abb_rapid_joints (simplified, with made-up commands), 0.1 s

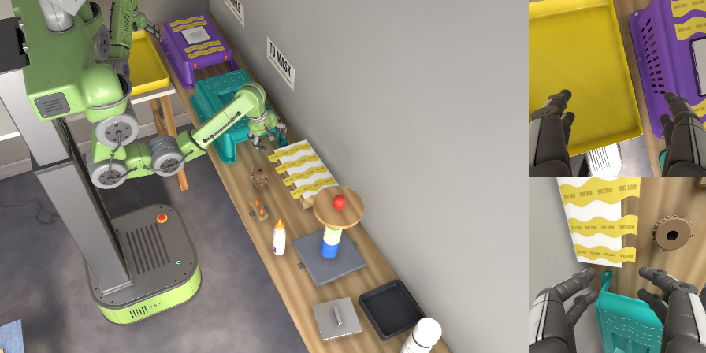R joints 1 -21 89 54 143 128 -44, 553 -166 151, 34 14 -93, -94 0 -34, 59, tips 18 -38 146, 18 38 146, -18 38 146, -18 -38 146. L joints 60 -21 85 64 119 149 -136, 298 577 167, 14 24 -96, 96 -26 8, 126, tips 18 74 147, 18 -74 147, -18 -74 147, -18 74 147. Torso joints 576. Base. Camera 79 -1172 1256, 27 59 -76, 91 -41 0
T_ROB_R: MoveAbsJ [0.6,-21.2,88.7,54.5,143.0,127.5,-44.2], v10, fine, tool0;
T_ROB_R: g_MoveTo 59.4;
T_ROB_R: Set_thumb [18.4,-37.6,146.4];
T_ROB_R: Set_index [18.4,37.8,146.5];
T_ROB_R: Set_middle [-18.4,37.8,146.5];
T_ROB_R: Set_ring [-18.4,-37.8,146.5];
T_ROB_L: MoveAbsJ [60.4,-20.7,85.3,64.5,119.2,149.2,-135.8], v10, fine, tool0;
T_ROB_L: g_MoveTo 126.1;
T_ROB_L: Set_thumb [18.4,74.0,146.6];
T_ROB_L: Set_index [18.4,-74.1,146.5];
T_ROB_L: Set_middle [-18.4,-74.1,146.5];
T_ROB_L: Set_ring [-18.4,74.1,146.5];
Set_torso [576.0];
Set_base [0.0,0.0,0.0];

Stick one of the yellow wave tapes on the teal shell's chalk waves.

T_ROB_R: MoveAbsJ [0.7,-20.7,88.8,54.5,142.4,128.5,-44.7], v100, fine, tool0;
T_ROB_R: g_MoveTo 59.5;
T_ROB_R: Set_index [18.4,38.1,146.5];
T_ROB_R: Set_middle [-18.4,38.1,146.5];
T_ROB_R: Set_ring [-18.4,-38.1,146.5];
T_ROB_L: MoveAbsJ [60.5,-20.3,85.7,64.3,118.2,150.4,-136.9], v100, fine, tool0;
Set_torso [564.3];
